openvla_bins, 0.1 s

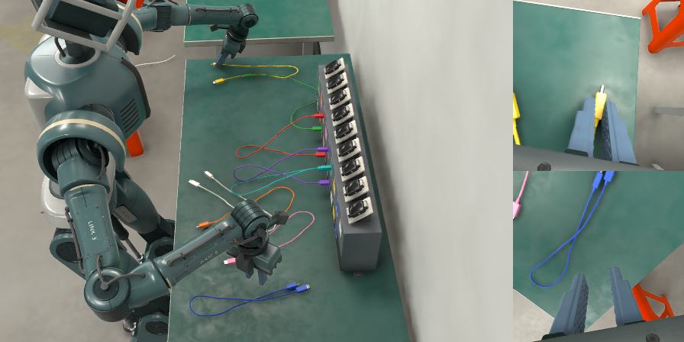R -1 229 1515, 6 65 76, 84 37 -39, 24. L -124 -365 2313, -45 59 66, 8 -72 69, 9. Base. Camera 1427, -2 -69 -72

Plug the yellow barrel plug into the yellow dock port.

128 128 128 128 128 128 55 128 124 123 128 130 129 0 128 128 128
